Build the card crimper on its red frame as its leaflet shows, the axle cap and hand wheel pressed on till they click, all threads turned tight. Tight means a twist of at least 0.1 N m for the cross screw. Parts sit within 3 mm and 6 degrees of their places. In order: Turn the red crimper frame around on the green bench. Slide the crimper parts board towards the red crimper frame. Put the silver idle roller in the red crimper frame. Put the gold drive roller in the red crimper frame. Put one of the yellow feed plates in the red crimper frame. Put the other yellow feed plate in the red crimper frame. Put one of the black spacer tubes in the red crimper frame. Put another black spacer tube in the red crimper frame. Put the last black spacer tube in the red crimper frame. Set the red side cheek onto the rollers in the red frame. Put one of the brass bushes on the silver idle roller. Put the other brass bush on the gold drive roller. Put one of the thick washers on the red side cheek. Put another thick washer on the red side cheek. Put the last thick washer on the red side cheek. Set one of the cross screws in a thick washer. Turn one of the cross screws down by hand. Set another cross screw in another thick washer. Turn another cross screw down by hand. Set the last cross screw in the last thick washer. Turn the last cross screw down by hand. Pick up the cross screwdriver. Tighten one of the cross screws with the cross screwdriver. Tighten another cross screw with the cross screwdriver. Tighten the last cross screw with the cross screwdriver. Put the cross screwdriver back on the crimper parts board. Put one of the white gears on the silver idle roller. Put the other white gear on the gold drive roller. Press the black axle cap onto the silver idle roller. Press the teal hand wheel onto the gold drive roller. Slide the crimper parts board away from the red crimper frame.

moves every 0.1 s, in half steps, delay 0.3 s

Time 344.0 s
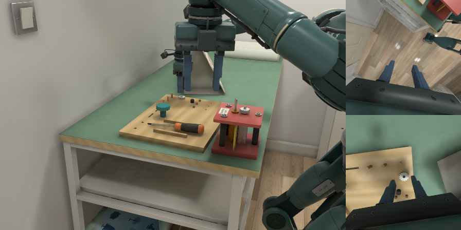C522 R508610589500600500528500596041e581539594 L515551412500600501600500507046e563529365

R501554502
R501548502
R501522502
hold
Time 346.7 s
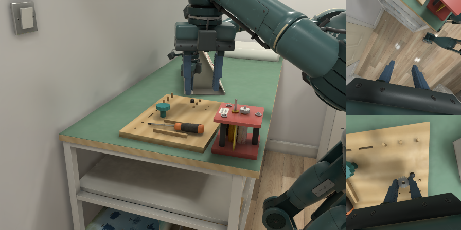C522 R517605570499600500527500596027e585535597 L515551413500600501600500507046e563528364

R538464405
R540464405
R540466405
R539466407500498500500
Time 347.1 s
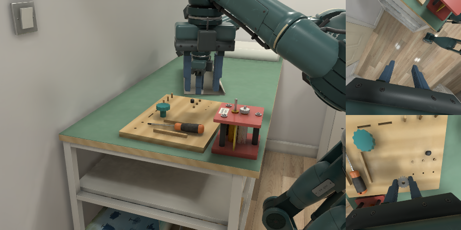C522 R525598549500600500527500596027e583529594 L515551413500600501600500507046e563529365

R539464407
R539464407e472464454
R539464407
R539466409
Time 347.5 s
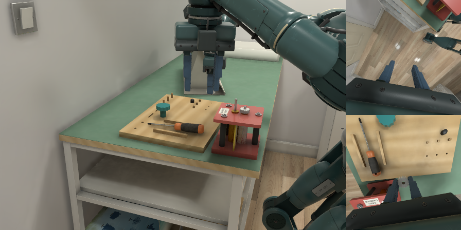C522 R534590529500600500526500597027e578524588 L515551413500600501600500507046e563529365

R538468410
R533482419
R528498432
R517508461
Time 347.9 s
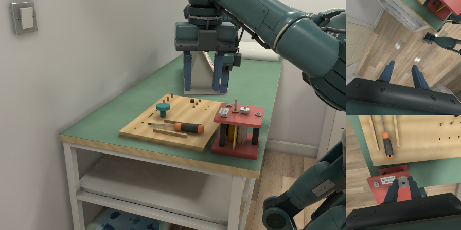C522 R542582508500600500526500597027e571517576 L515551413500600501600500507046e563529365

R505510487
hold
hold
hold
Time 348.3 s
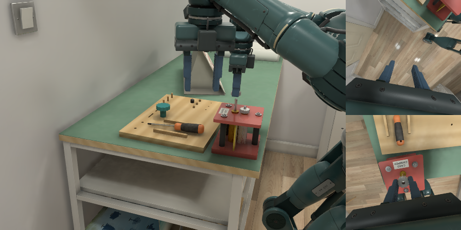C522 R548580494500600500526500597027e566514566 L515551412500600501600500507046e563529365

hold
R500504500
R502508499
R502510499500498500500
R500510500
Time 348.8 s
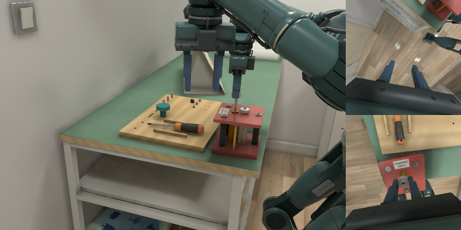C522 R548581494500600500526500597027e566515566 L515551413500600501600500507046e563529365

R501512502
R501512502
R500512500
R500512500
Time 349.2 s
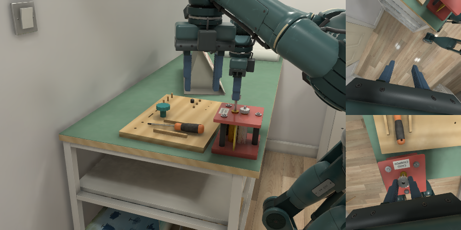C522 R548583494500600500525500597027e566516566 L515551413500600501600500507046e563529365

R500512500
R500510500
R500510500
R500512500
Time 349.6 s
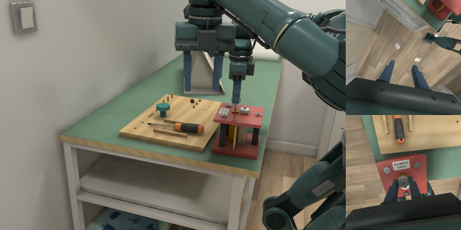C522 R548586494500600500525500597027e565517566 L515551412500600501600500507046e563529365

R500512500
R500510500
R500510500
R500512500
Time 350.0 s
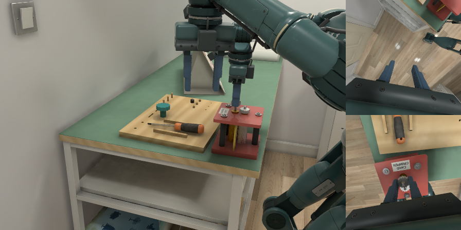C522 R548588494500600500525500597027e565518566 L515551413500600501600500507046e563529365

R500512500
R500512500
R500512500
R500510500
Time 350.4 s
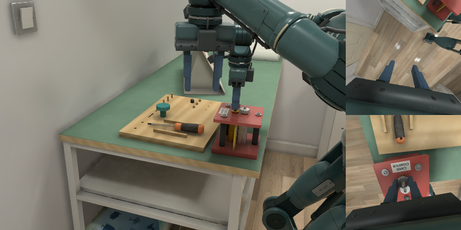C522 R548591494500600500525500597027e564520565 L515551413500600501600500507046e563529365

R500506500
hold
hold
R500502500500500500514
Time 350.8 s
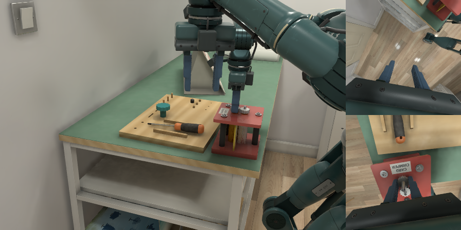C522 R548593494500600500525500597027e564521565 L515551413500600501600500507046e563529365

hold
hold
hold
R500486500
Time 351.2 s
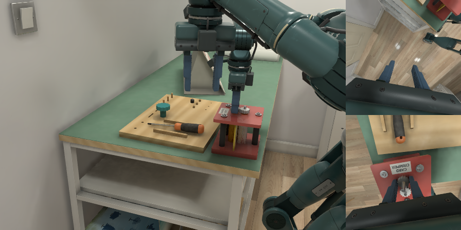C522 R548594494500600500525500597036e564521565 L515551413500600501600500507046e563529365

R500462500
R498444501
R498440501
R493452514500500500485
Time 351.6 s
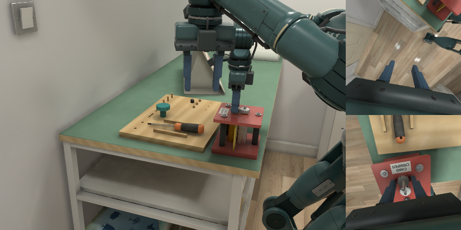C522 R548592494500600500525500597041e564521565 L515551413500600501600500507046e563529365

R486472542
R477494566
R471514584500502500500e530512561
R468526592e534518564
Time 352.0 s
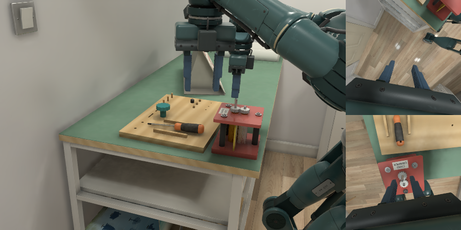C522 R547580496500600500525500597030e567515567 L515551412500600501600500507046e563529365

R468530592
R468532592
R468530592
R468530592
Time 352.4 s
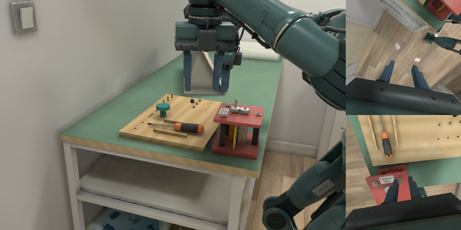C522 R541583515500600499526501597026e573518580 L515551413500600501600500507046e563528364

R468530592500502500500
R468530592
R468530592
R468530592
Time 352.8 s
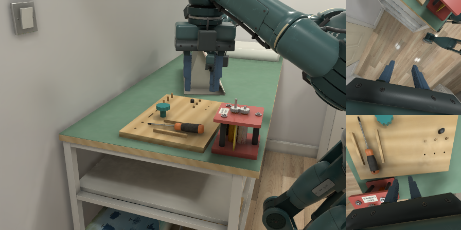C522 R534590535500600499526501597026e581524591 L515551413500600501600500507046e563528364

R468530592e518512516
R467530590
R467528590
R472534581502502499500
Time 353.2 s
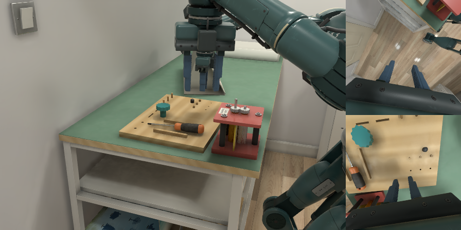C522 R527597555500600499527501596026e587530598 L515551413500600501600500507046e563528364

R475542569
R483538545
R493522519501500502500
R497510503
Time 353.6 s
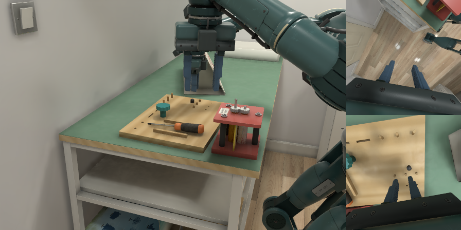C522 R520604574500600500527500596026e589533600 L515551413500600501600500507046e563529365

R500504500
hold
hold
hold
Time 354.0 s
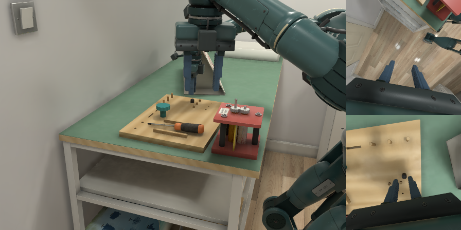C522 R519609578500600500527500596026e588536600 L515551412500600501600500507046e563529365

R500518500
R501538502
R503542503
R503532501
R502520499
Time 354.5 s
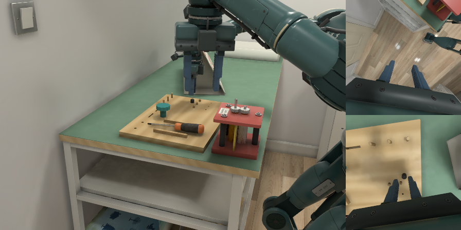C522 R519610578500600500527500596026e588537600 L515551412500600501600500507046e563529365

R500510500
hold
R500502500
R500500500500500500483
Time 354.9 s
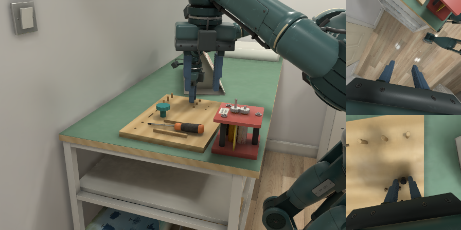C522 R519617579500600500528500596026e588540599 L515551413500600501600500507046e563529365

R500500500
hold
hold
hold
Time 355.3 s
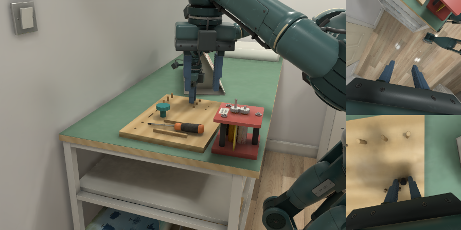C522 R519618579500600500528500596022e588540599 L515551413500600501600500507046e563529365

R500500500500500500494
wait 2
R500494500
R501482497
R508460483
R514442465
R525444440
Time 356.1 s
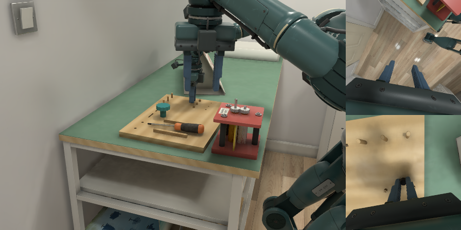C522 R519617579500600500527500596015e588540599 L515551413500600501600500507046e563529365

R534456420e501470497
R538464412
R539466409499502498500
R539466409
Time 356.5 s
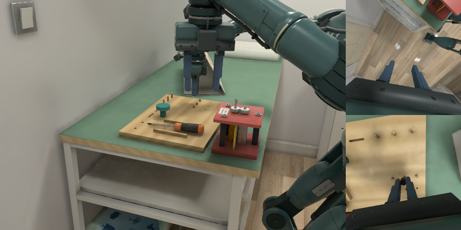C522 R523607571499600500528500596015e590535600 L515551413500600501600500507046e563529365

R539466409
R539466409
R539464409
R540466411500502500500e471468465
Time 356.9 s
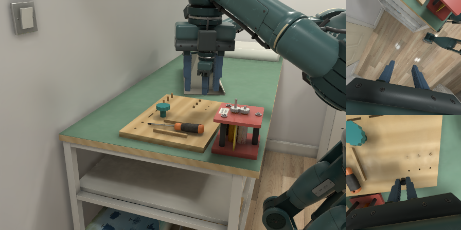C522 R531599551500600500528500596015e588530598 L515551413500600501600500507046e563528364

R539466409
R538466410
R538466410
R538464410
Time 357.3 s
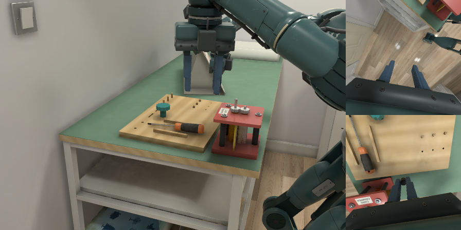C522 R540592532500600500529500596015e582525592 L515551413500600501600500507046e563529365

R539466409
R539468409497502499500
R537476414
R529508434e476486443
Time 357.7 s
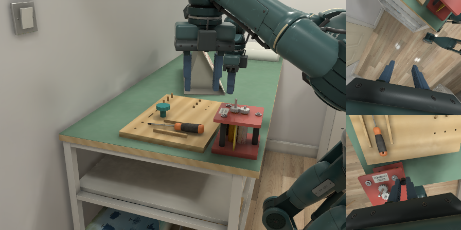C522 R548584512500600500529500596015e574518581 L515551413500600501600500507046e563529365

R516540459500500500500e479504459
R508538483
R503522497
hold
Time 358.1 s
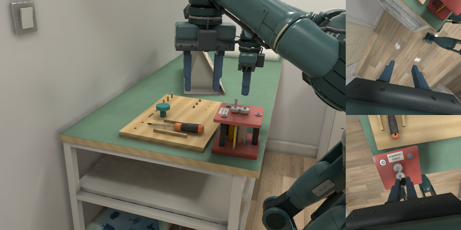C522 R556581494500600500530500595015e567514567 L515551412500600501600500507046e563529365

hold
hold
R498500501
R494500501
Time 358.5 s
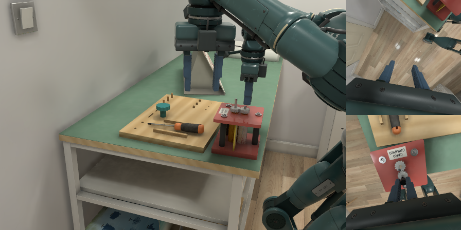C522 R557586492500600500530500595015e566515564 L515551413500600501600500507046e563529365

R492502502
R492502502
R495504503
R498506501
R500508500
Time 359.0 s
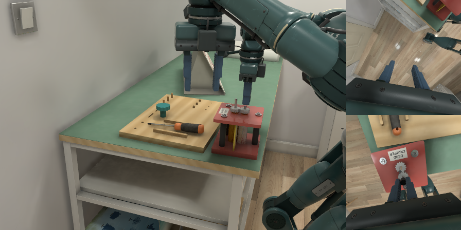C522 R556586492500600500530500595015e565516564 L515551413500600501600500507046e563529365

R502508499
R502508499
hold
hold
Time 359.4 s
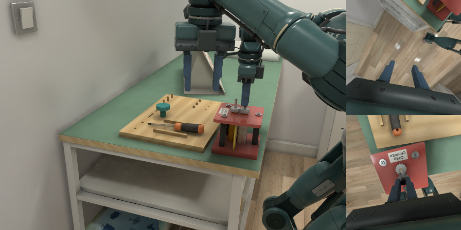C522 R555587492500600500530500595015e565516564 L515551413500600501600500507046e563529365

hold
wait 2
R498508501
R500516500
R500520500
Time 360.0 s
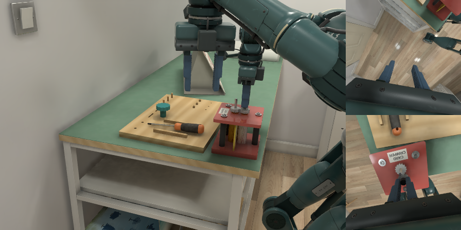C522 R555589492500600500530500595015e565517564 L515551413500600501600500507046e563529365

R500522500
R499522503
R499518503
R499500503
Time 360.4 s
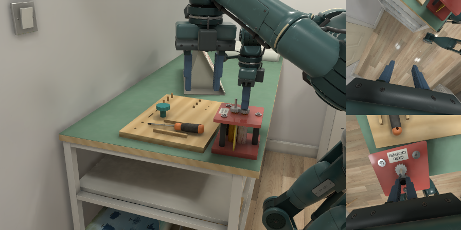C522 R555590492500600499530501595015e565518564 L515551413500600501600500507046e563529365

R499486503
R500484500
R500486500
hold
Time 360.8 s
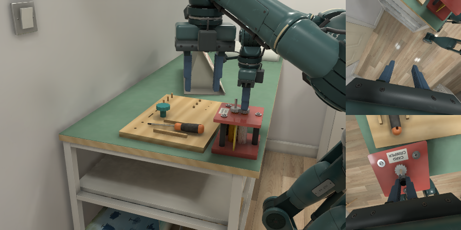C522 R555590492500600499530501595015e565518564 L515551412500600501600500507046e563529365

hold
R499490498
R499492498500500500511
R499494498
hold
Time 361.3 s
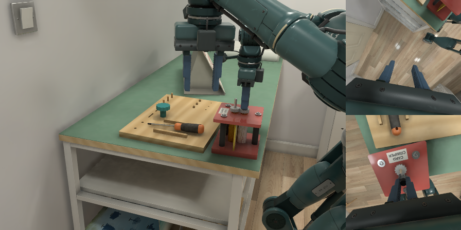C522 R555590492500600500530500595015e565518564 L514551413500600501600500507046e563529365

R503504501500500500500
R503500501
R501486502
R497470503500500500536
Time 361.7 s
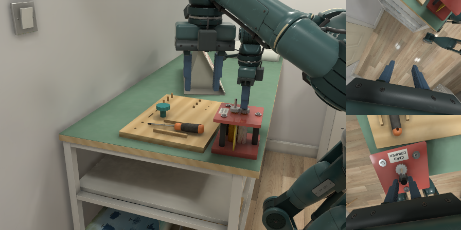C522 R555589492500600500530500595026e565517564 L515551413500600501600500507046e563529365

R482458513
R462454528
R439474544
R420498557
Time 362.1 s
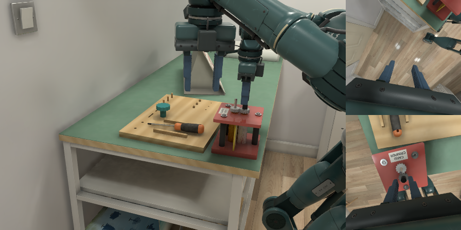C522 R554585493500600499530501595032e566516565 L515551412500600501600500507046e563529365

R414516562500498500500
R416522561
R418528562
R417532563
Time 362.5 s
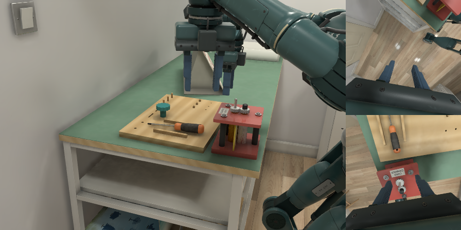C522 R540580503500600499530501595062e568516571 L515551413500600501600500507046e563529365

R418534560e494520501
R417534558501498502500e491522495
R417532558
R419534558
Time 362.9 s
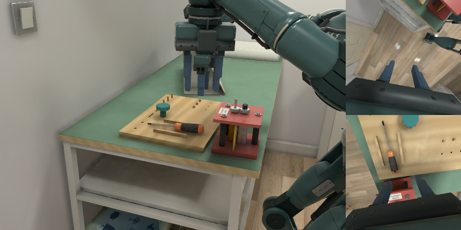C522 R522587517500600499529501596062e568523575 L515551413500600501600500507046e563529365

R417534558
R419534558501498502500
R429540551
R442544538
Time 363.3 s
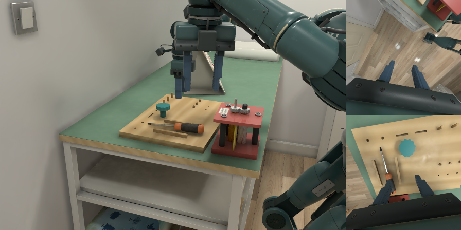C522 R504594530500600499528501596062e566529573 L515551413500600501600500507046e563529365

R467534520
R488518503
R498506496
hold
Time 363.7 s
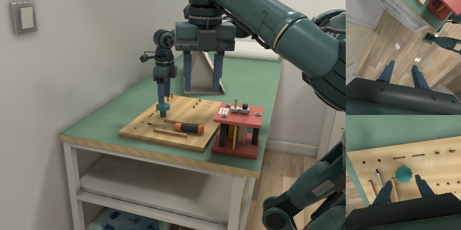C522 R491603540500600499528500596062e561537565 L515551413500600501600500507046e563529365

R500500500500500500500
hold
R500504500
R500522500
R501538502
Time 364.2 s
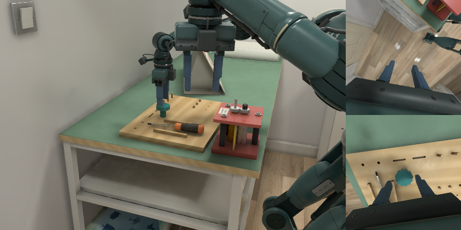C522 R490604540500600500528500596062e560539564 L515551413500600501600500507046e563529365

R502532504
R501518502
hold
hold
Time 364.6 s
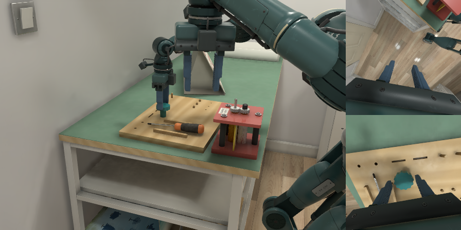C522 R490609540500600500528500596062e560541564 L515551413500600501600500507046e563529365

R500500500500500500479
hold
hold
hold
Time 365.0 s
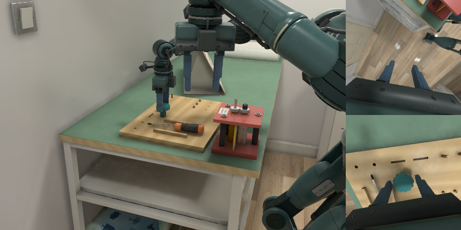C522 R490611541500600500528500596062e560542564 L515551413500600501600500507046e563529365

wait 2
R500492500
R504482498
R513458490
R526438479
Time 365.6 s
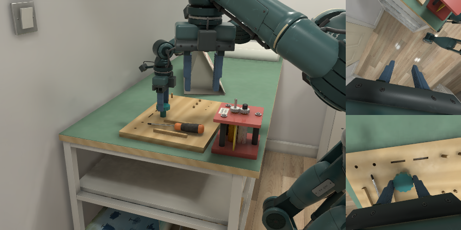C522 R490611541500600500528500596050e560542564 L515551413500600501600500507046e563529365

R547436463
R566446447
R574452441499502498500
R576454441e517458518
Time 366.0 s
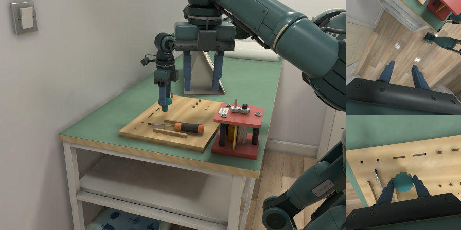C522 R493602538499600500528500596050e562537567 L515551413500600501600500507046e563529365

R576456441
R576456441
R574454441499502498500
R574454441
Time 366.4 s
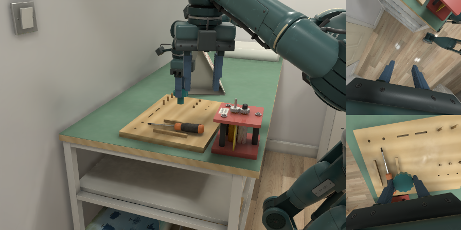C522 R508591526499600499528501596050e566528573 L515551413500600501600500507046e563529365

R575454439
R575456439
R574458441502502499500
R574462441
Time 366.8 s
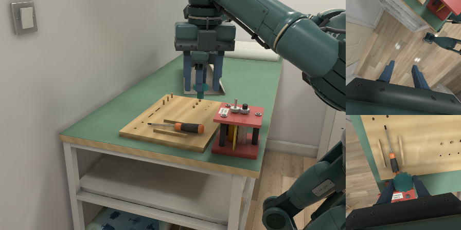C522 R524581513499600499529501596050e568520574 L515551413500600501600500507046e563529365

R567482445e498470472
R554502455
R532512474
R509510491
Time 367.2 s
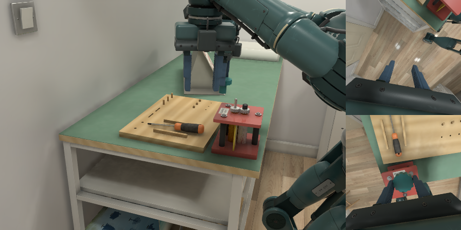C522 R541572500499600500530500595050e569513569 L515551413500600501600500507046e563529365

R500508500
hold
hold
hold
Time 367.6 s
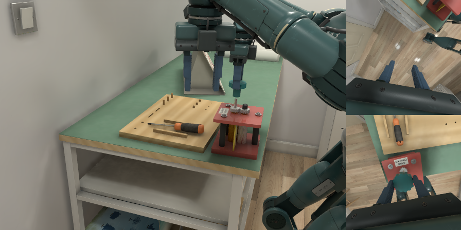C522 R548573494500600500530500595050e568511566 L515551412500600501600500507046e563528364

hold
R500502500
R502506499
R503510501
R500510500
R500510500
